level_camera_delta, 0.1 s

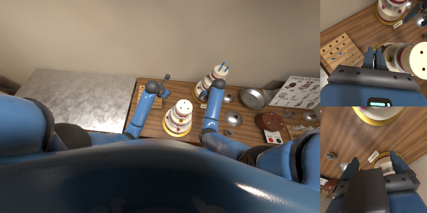R 349 744 389, 0 100 0, -68 0 73, 94. L 58 638 409, 44 81 38, 65 0 -76, 11. Base. Camera 979, 0 90 43, 100 0 0

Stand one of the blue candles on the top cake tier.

R500500500 L520458473499509499496 B500500500
